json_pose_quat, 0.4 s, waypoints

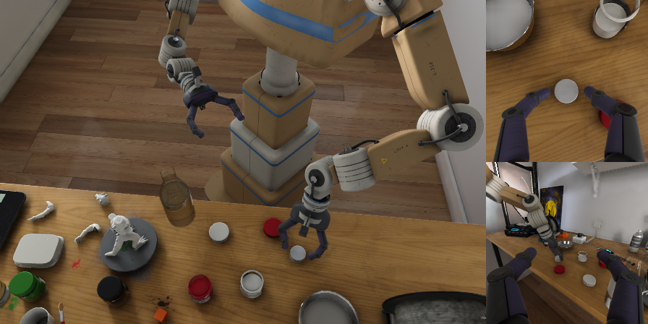R 339 108 221, 21 98 0, 98 -21 0, 95, tips 0 -56 146, 0 55 146. L 362 429 31, 38 18 -91, 42 -91 0, 52, tips 0 34 146, 0 -34 147. Camera 682 577 882, -38 -43 -82, -74 67 0
{"right": {"position": [0.339, 0.108, 0.221], "rotation": [0.444, -0.549, -0.446, -0.549], "gripper": 0.095, "thumb": [0.000, -0.056, 0.146], "index": [0.000, 0.055, 0.146]}, "left": {"position": [0.362, 0.429, 0.031], "rotation": [0.047, -0.953, -0.212, -0.211], "gripper": 0.052, "thumb": [0.000, 0.034, 0.146], "index": [0.000, -0.034, 0.147]}}

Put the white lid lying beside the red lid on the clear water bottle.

{"right": {"thumb": [0.000, -0.056, 0.147], "index": [0.000, 0.056, 0.146]}, "left": {"position": [0.362, 0.429, 0.015], "index": [0.000, -0.034, 0.146]}}
